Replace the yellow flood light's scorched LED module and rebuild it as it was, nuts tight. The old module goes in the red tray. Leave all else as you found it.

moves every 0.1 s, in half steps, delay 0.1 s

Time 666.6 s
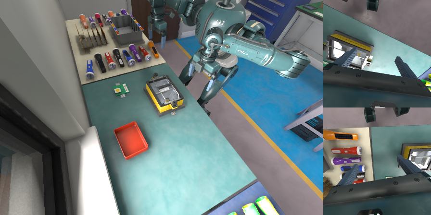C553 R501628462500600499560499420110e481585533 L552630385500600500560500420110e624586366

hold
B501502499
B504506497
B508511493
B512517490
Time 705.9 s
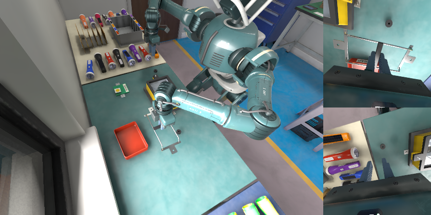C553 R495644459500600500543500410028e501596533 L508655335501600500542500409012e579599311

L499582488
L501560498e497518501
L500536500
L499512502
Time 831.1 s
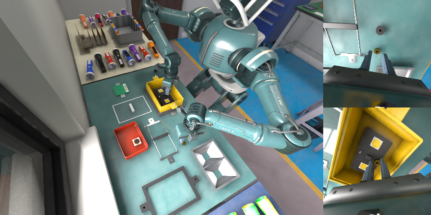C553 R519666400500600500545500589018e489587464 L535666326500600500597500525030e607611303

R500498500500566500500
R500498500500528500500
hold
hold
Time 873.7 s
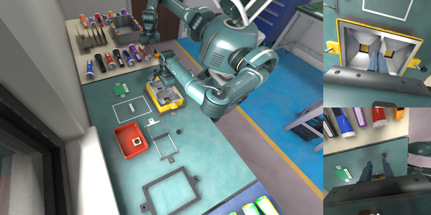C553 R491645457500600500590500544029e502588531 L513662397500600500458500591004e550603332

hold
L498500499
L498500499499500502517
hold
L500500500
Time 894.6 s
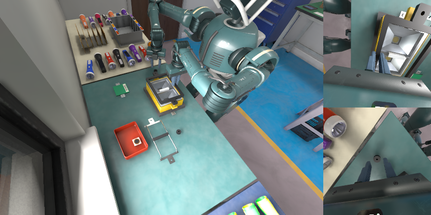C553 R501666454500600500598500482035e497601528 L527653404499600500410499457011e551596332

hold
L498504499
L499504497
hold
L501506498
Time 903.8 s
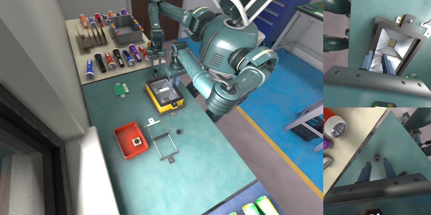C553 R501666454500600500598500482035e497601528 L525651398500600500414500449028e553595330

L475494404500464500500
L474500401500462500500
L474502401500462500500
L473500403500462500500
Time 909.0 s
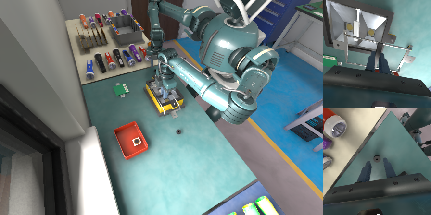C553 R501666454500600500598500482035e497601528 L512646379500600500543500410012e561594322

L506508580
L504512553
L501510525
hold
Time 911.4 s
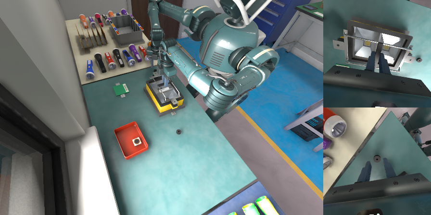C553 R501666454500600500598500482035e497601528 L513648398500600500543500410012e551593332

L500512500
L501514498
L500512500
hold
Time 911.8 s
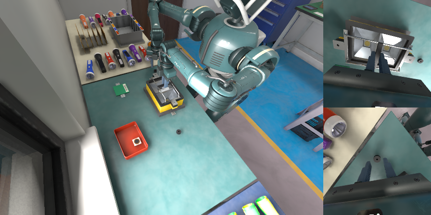C553 R501665454500600500598500482035e497601528 L513650398500600501543501410012e551594332

L500502500
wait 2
L500504500
L500510500500500500519
hold
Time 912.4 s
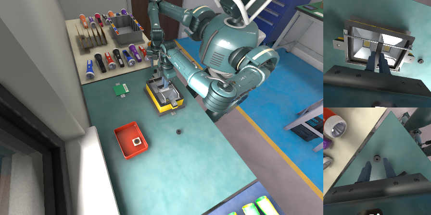C553 R501666454500600500598500482035e497601528 L513651398500600500543500410012e551595332

L500502500
hold
L500498500
L501482498
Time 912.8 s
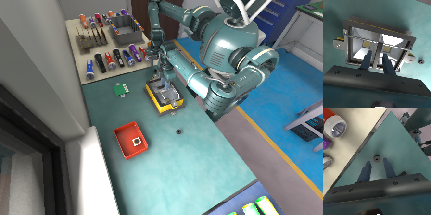C553 R501666454500600500598500482035e497601528 L513652397500600500543500410031e551595332

L502466492500496500500
L510464465500486500500
L519472436500474500505e546484455
L525482419500468500500e559488446
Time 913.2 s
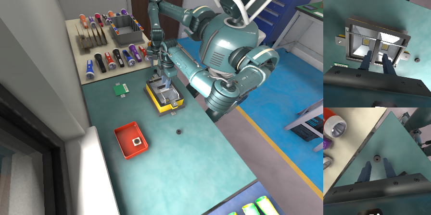C553 R501666454500600500598500482035e497601528 L514647394500600500547500412031e553593330

L527492415500466500500e567496443
L526500413500466500500e570502447
L527500411500464500500
L526500413498464499500
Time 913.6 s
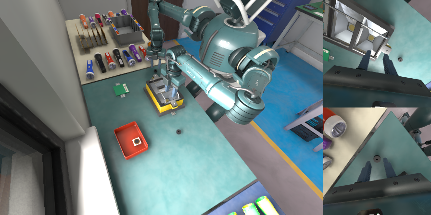C553 R501666454500600500598500482035e497601528 L520644376500600500567501426036e568592318

L526502413498466499500
L526504413500466500500
L528510414500466500500
L525530419501468498500
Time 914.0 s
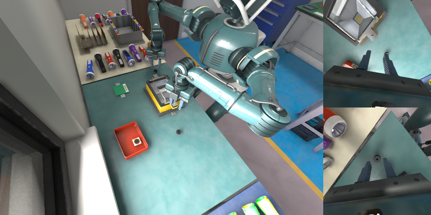C553 R501666454500600500598500482035e497601528 L525645357499600500584501446036e583594309

L522550426498470499500
L515572450498480499500e536524489
L508584475500490500500
L502572492
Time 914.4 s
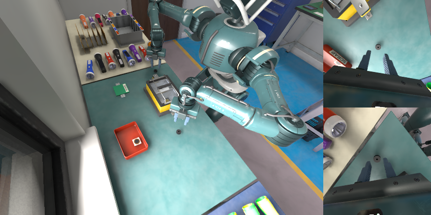C553 R501665454500600500598500482035e497601528 L530655342500600500594500465036e595599305

L501550498500492500500
L500524500499462502500
L500508500499430502500
L500500500500414500500e500496500
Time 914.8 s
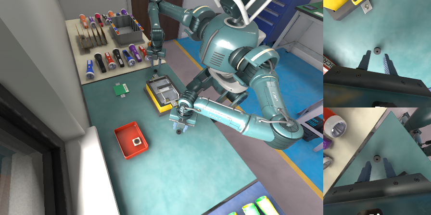C553 R501666454500600500598500482035e497601528 L530666341500600500598500478036e596604305

L499500502500416500500
L499498502500448500500
L500500500500482500500
hold
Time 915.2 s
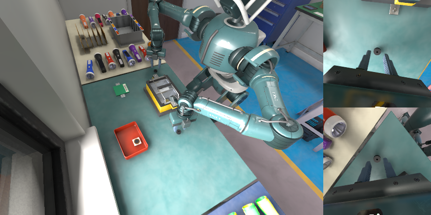C553 R501666454500600500598500482035e497601528 L530666341500600500595500531036e596603305

hold
L500500500500500500500
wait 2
R500520500 L502518501
R501538498 L502536501
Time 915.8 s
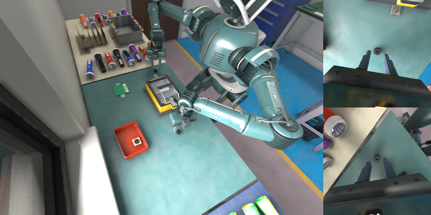C553 R501666454500600500598500482035e497601528 L530667341500600500595500533036e596604305

R501540498 L502540501
R498530499 L500530500
R499518502 L500516500
R500506500
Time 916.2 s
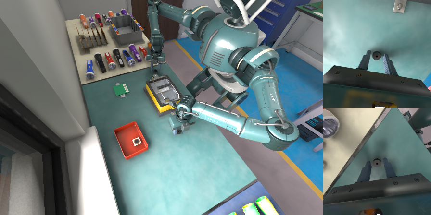C553 R501673454500600500598500482035e496604527 L530674341500600500595500533036e595606305

hold
R500500500500500500465 L501500498500500500464
R500500500
L500500500
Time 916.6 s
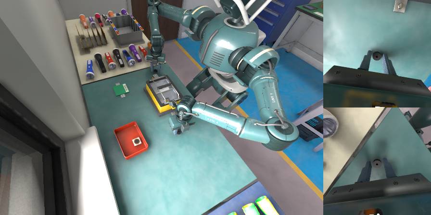C553 R501674454500600500598500482030e496604527 L530674341500600500595500532027e595607305

hold
hold
hold
R500496500 L500496500
R500476500 L500478500
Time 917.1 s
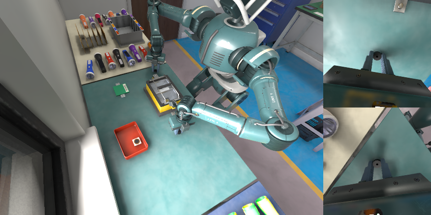C553 R501674454500600500598500482021e496604527 L530674341500600500595500533022e595607305

R501452498 L500454500
R500430496500498500500 L500428504
R499414488 L498414513e496462503
R499414469500494500500e487458472 L494414531500498500500
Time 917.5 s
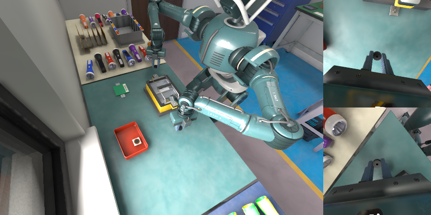C553 R501662453500600500599500483021e497601528 L530663342500600500595500533022e596604305

R501424447500490500500e475454446 L492424549
R501444425500486500500e466460424 L487442569501496498500
R499464413500484500500e465470412 L484460583500496500500
R500478407500486500500e468478405 L484476590500496500500
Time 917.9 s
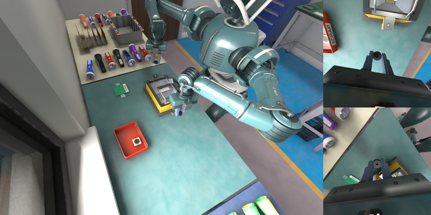C553 R501648441500600500600500491021e492592517 L528648354500600500594500535022e589596307

R500486411500490500500e476482411 L487486587500496500500
R501492429498494499500 L489492570502500501500
R501494452 L491494547502504501500
R500496476 L495496524
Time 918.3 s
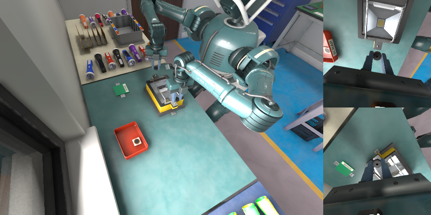C553 R501645424501600500600499498021e487588498 L526645370500600500594500535022e576591313

hold
hold
hold
hold
R499520502 L499520497
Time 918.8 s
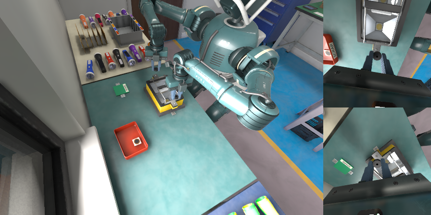C553 R501644422500600500600500498021e486588495 L525644372500600500594500535022e573591314

R499540502 L500538496
R499540502 L498540495
R499530502499498502500 L500530496
R501524503 L501524498
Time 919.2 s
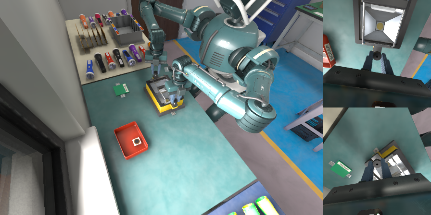C553 R501651423500600500600500498021e486591495 L525651371500600500594500535022e573594314

R500518500 L500520500
R500510500
R498506499 L501506498
hold
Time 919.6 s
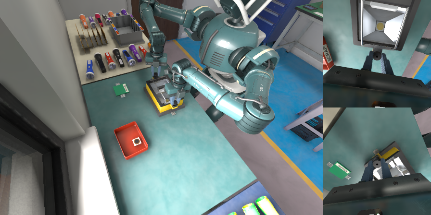C553 R501654423500600500600500499021e485593495 L525654372500600500594500535022e573596313

hold
R498504499500544500500 L501504498498544499500
R498504499500586500500e502492496 L501504498498588499500
R498504499500604500500 L501504498498604499500
R498504499499606502500 L501504498498606499500e500502500
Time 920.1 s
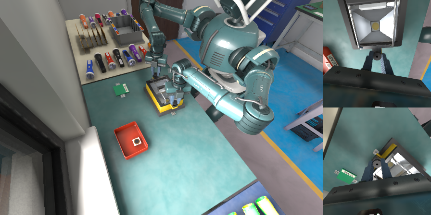C553 R501654423500600500595500469021e485592495 L525654372500600500600500504022e573597313

R498504499499606502500e503488499 L501504498498606499500
R498504499499606502500 L501504498498606499500
R498504499499606502500 L501504498498606499500
R498504499499606502500 L501504498498606499500
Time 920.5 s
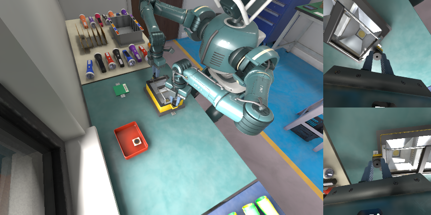C553 R501654423501600500546500411021e486590495 L525654372500600501574501433022e573598313

R497504501501606503500e503484499 L501504498498606499500
R497504501501606503500 L501504498498606499500
R497504501501606503500 L501504498498606499500e496500503
R497504501501606503500 L501504498497606501500
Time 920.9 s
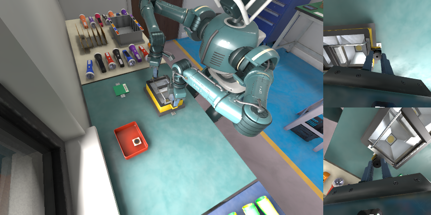C553 R501654423501600499471500404021e486587495 L525654372500600501506501400022e573600313

R497504501501606503500 L501504498497606501500
R497504501501606503500e504484495 L501504498497606501500
R497504501501606503500 L500504500497606501500
R497504501501606503500 L500504500497606501500
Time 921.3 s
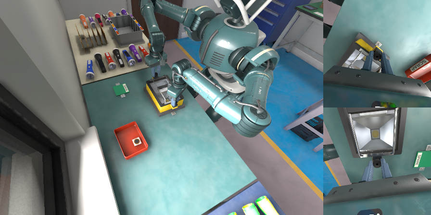C553 R501654423501600499412500452021e487585495 L525654371500600501435501424022e573600313

R497504501501606503500 L500504500497606501500e501500498
R497504501501606503500 L501504498497606501500
R497504501501606503500e505480494 L500502500497606501500
R497504501501606503500 L500502500499606502500
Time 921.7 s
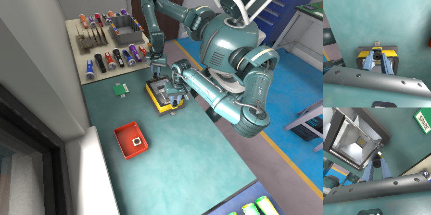C553 R501654423501600499404501528021e488583495 L525654371501600501400501492022e573601313

R497504501502606501500 L500502500499608502500
R497504501502606501500 L500502500499606502500
R497502501502606501500e506480492 L500502500499606502500e503500499
R497502501502606501500 L500502500499606502500
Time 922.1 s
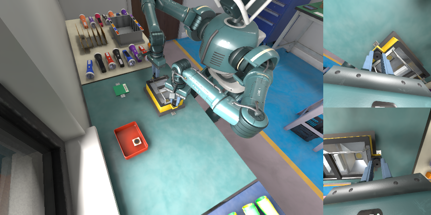C553 R501654423501600499451501587021e489580494 L525654371501600500423500564022e573603313

R497502501502606501500 L501502498499606502500
R497502501502606501500 L501502498500606500500
R497502501502606501500e509478491 L501502498500606500500e503502499
R497502501502606501500 L500502500500606500500
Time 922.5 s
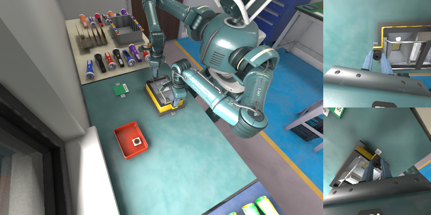C553 R501654423500600499526501597021e490576493 L525654371500600500491500600022e572603313

R497502501502606501500 L501502498500606500500
R497502501502598501500 L501502498500598500500
R497502501502564501500 L501502498500562500500
hold
